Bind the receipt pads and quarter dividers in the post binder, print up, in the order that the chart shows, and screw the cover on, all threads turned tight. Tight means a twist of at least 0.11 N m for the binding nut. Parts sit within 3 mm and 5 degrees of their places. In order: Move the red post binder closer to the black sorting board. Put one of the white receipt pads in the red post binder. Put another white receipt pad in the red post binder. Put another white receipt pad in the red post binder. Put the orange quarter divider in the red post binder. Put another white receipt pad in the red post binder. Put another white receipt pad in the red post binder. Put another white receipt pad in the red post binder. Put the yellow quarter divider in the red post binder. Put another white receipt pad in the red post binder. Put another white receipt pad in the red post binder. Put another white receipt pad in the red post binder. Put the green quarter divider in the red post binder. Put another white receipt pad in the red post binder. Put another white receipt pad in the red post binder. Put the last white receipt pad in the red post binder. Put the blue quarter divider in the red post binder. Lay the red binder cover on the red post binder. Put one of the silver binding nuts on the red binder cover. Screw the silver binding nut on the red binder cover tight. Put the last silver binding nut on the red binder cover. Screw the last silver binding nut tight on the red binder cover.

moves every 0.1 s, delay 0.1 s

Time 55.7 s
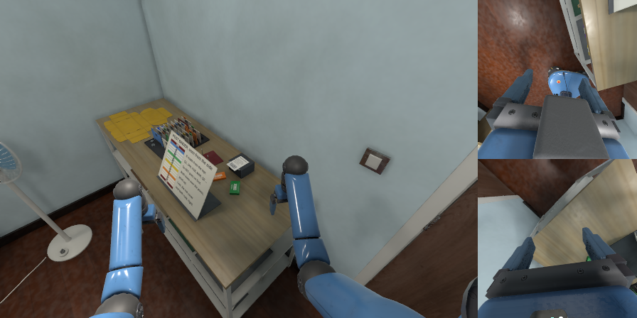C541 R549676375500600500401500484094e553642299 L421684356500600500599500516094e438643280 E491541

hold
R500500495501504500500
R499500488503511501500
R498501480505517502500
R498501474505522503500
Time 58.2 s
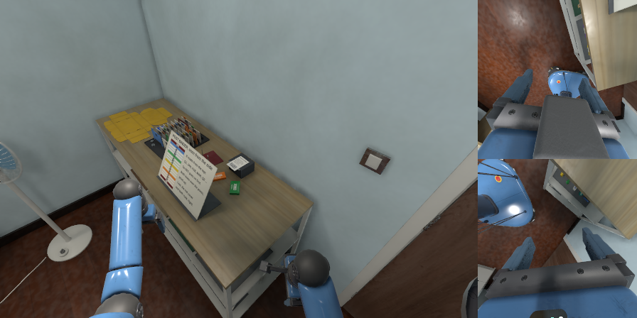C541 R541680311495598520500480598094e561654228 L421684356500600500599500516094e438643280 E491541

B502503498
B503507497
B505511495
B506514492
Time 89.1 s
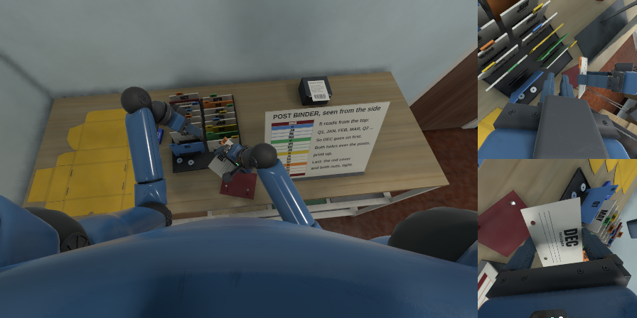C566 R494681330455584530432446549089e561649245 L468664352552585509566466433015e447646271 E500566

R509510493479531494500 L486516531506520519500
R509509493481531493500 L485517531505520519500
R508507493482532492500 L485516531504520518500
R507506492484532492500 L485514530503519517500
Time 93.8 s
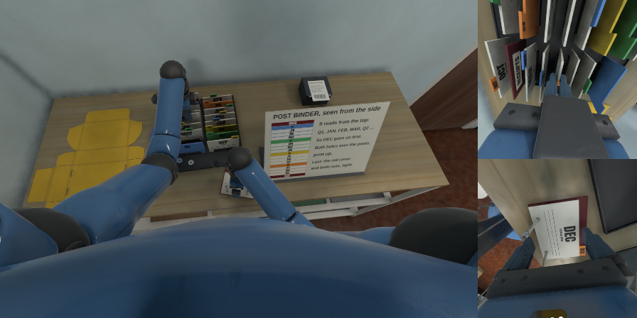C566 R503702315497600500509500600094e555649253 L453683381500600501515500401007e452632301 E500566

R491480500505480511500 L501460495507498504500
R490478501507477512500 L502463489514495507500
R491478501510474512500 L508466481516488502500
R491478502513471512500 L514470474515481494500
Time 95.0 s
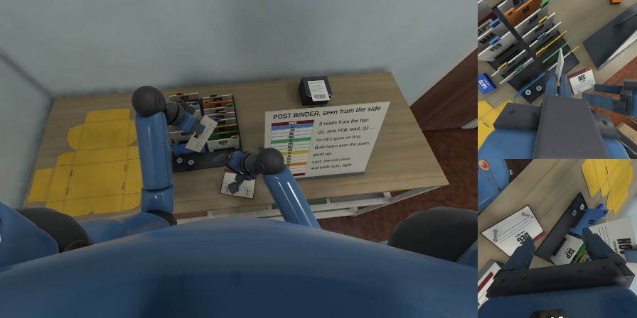C566 R493675321444579525425439525094e564649239 L474657347542588523577480440007e450647266 E500566

R494486509523485502500 L519517473487488471500
R494490509518491502500 L514513479489491476500
R494497507510496501500 L508507488494495486500
R494503504
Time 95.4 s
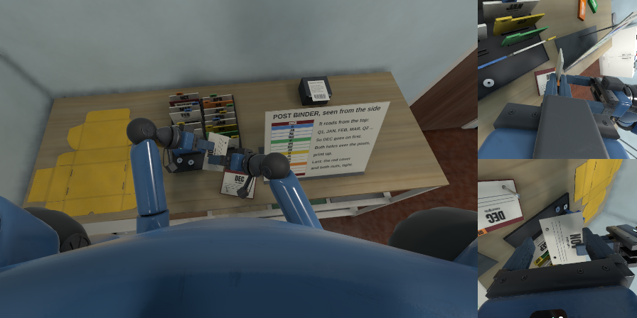C566 R490668324435567536425436484094e566648235 L482663335572567518568438461007e451649249 E500566

R496503502
R499501501
hold
hold
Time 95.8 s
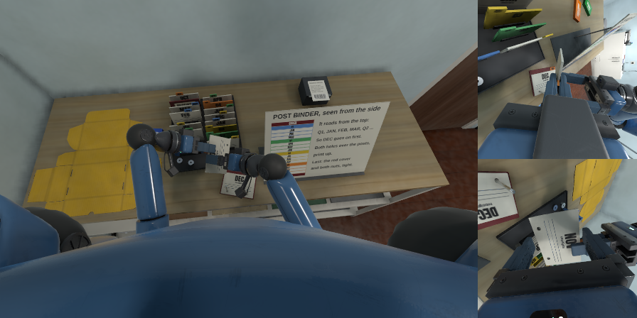C566 R488669325435566537425436482094e566648236 L483664334574565518566435463007e451649247 E500566

hold
hold
R497502501500500501500
R495504503500499501500
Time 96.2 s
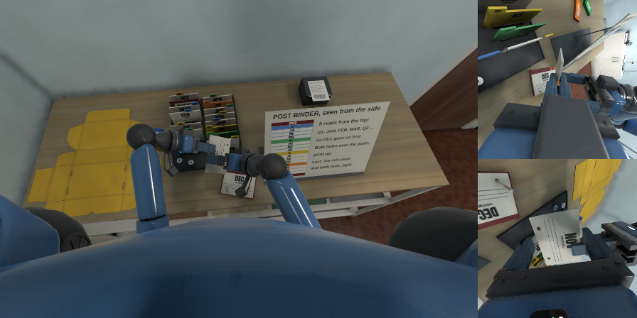C566 R488669325435566537425436482094e566648236 L483664334574565518566435463007e451649248 E500566

R493506504
R493507504500500500460
R495504502500500500460
R498501501500500500460
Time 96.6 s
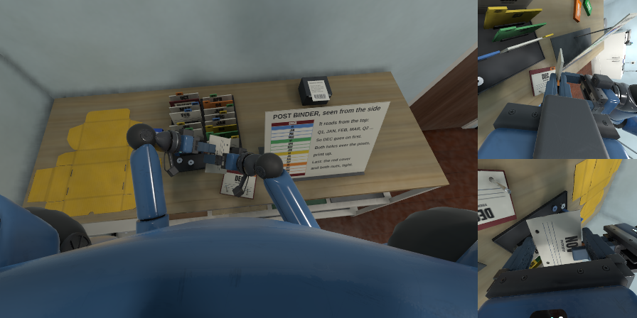C566 R485672327434565537426435482094e565648238 L483664334574565518566435463007e451649247 E500566

R500500500
R501500499500500500460
R500499500500500500490
R500499500500500500490 L500500500500500500513
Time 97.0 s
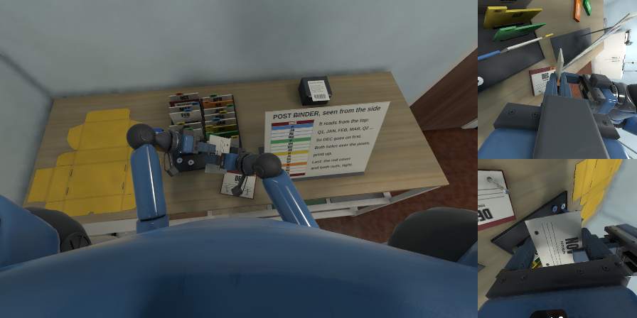C566 R485672327434565537426435482089e565648238 L483664334574565518566435463007e451649248 E500566

R500499500500500500490
hold
hold
hold
hold
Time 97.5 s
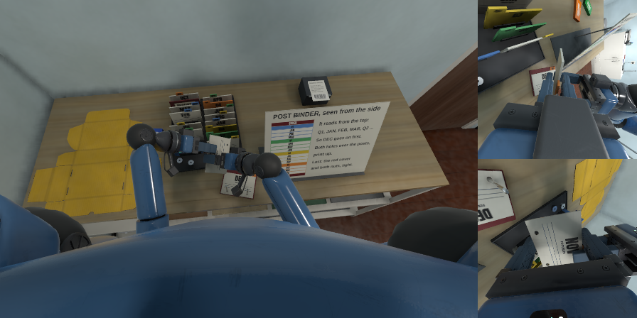C566 R485672327434565537426435482089e565648238 L483664334574565518566435463020e451649248 E500566

L499499500
R502502500 L496496499
R503503500 L492493498
R505504501 L488489497
R506505501499501500500 L484487498
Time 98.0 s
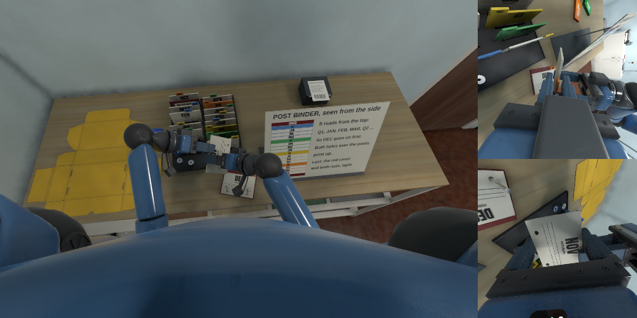C566 R486673327434565537426435482089e565648238 L481662333574565518566435463020e451649248 E500566

R507507501493506500500 L482489509503504504500
R508510501487512499500 L481494522506508509496
R509511502482517498500 L481498533508511513500
R510511501479520498500 L480500541509512515500
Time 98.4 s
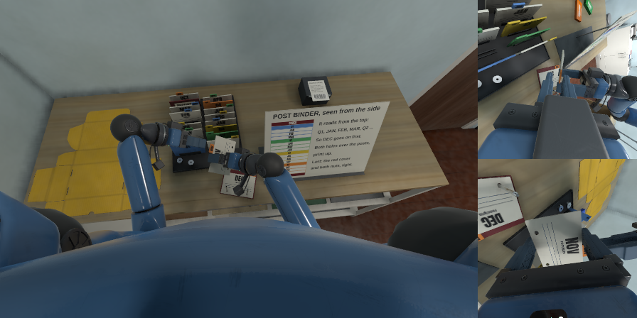C566 R489676328438569536425434496089e564648238 L473658338571569517568441456020e449649256 E500566

R510511499477524497500 L479501547509514517500
R510511498477526496500 L478503550508516518500
R510510497478528495500 L478503552507517519500
R509510496478530494500 L477504554507517519500
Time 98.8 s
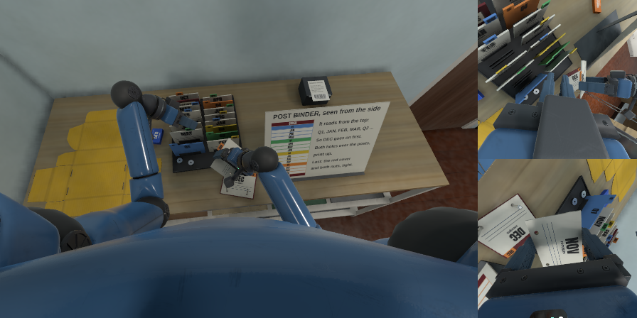C566 R493681327453583529429444543089e562649243 L464659357556582513567465435016e445644278 E500566

R509509495479531493500 L476504555506518519500
R508508495481532493500 L476503554504519520500
R508507496483532492500 L476502553503519520500
R507505496484531491500 L477502551503519519500
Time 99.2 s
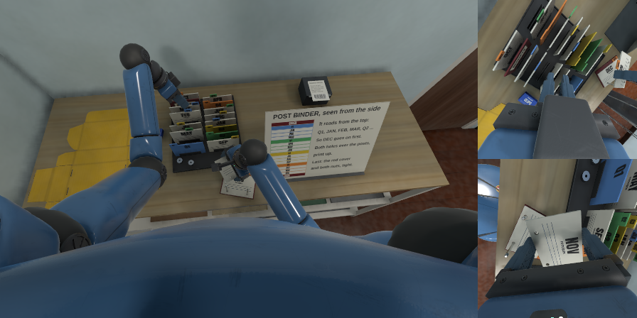C566 R497685326471593520451467581089e557649250 L455660378536593508555486418016e444631302 E500566

R506504495486530491500 L478502548503519517500
R505504495489529491500 L479501544503518516500
R504503496491525491500 L481501538502515514500
R502502496493519493500 L485500530502513512500
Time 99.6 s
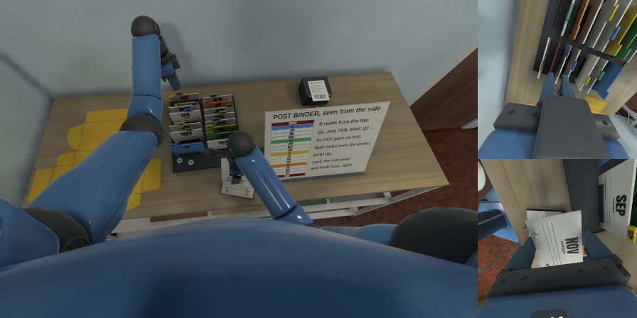C566 R500688324493600506498494600089e551648258 L444661402510599504527501404016e445612321 E500566

R501501498496511496500 L492500517502508507500
hold
hold
hold
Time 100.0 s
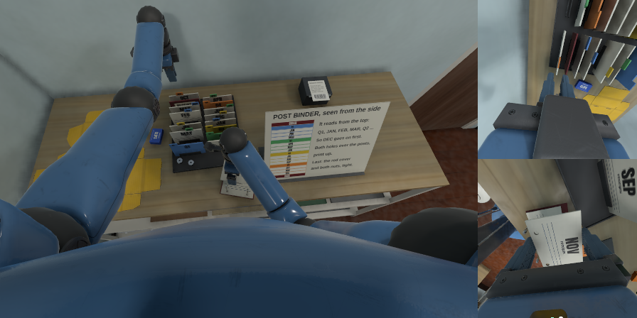C566 R501689323500600500516500599089e548648261 L440661410499600504514504401016e445601328 E500566

L500500500
hold
hold
hold
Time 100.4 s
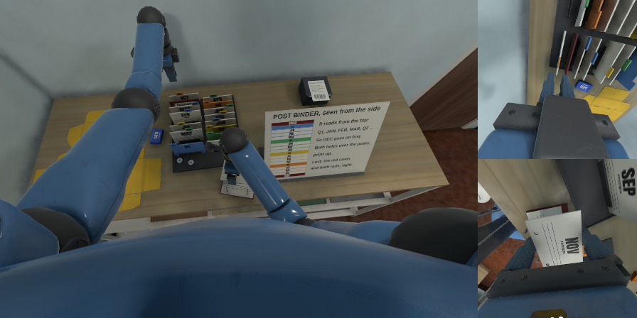C566 R501688323500600500516500599089e548648261 L440661411499600505514505401016e445601328 E500566

R499499493
R498499486
R498500485
R499500488
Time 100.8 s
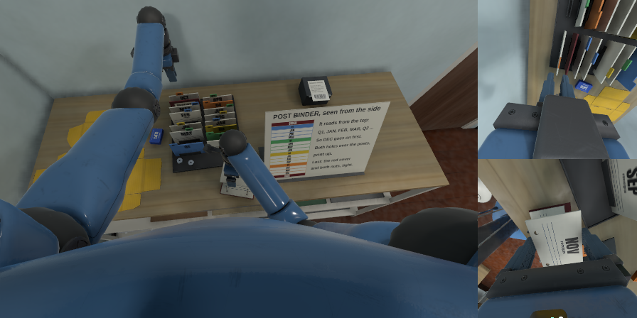C566 R500688320500600500516500599089e549648259 L440662411499600505515505401016e445601328 E500566

R499501492
R499503496
R500505498
R500505499
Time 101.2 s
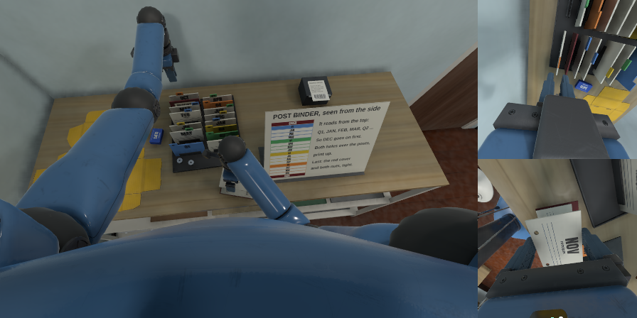C566 R500689316500600500516500599089e551648257 L440661411499600505515505401016e445601328 E500566

R500505499
R500505499
hold
hold
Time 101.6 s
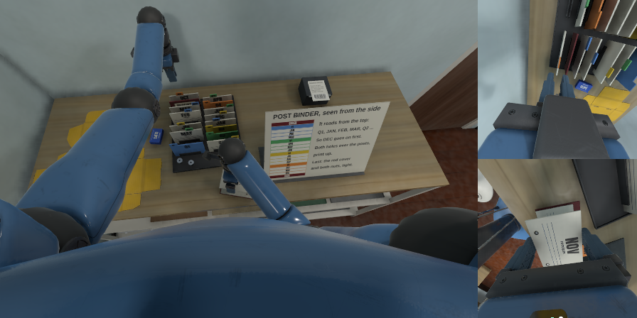C566 R500692316500600500516500599089e551648257 L440661411499600505515505401016e445601328 E500566

hold
R500509500
R500520499
R501527499
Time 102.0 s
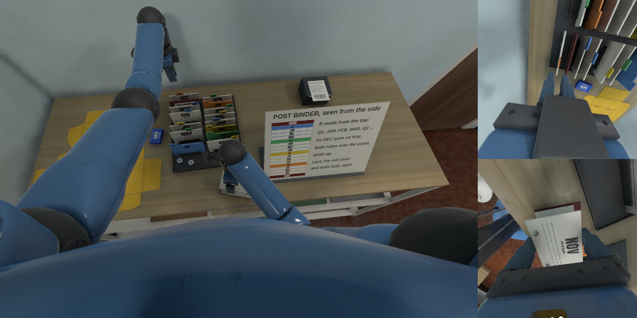C566 R500695316500600500516500599089e551648257 L440662411499600505515505401016e445601328 E500566

R500529500
R500524500
R500515499500500500510
R500507499
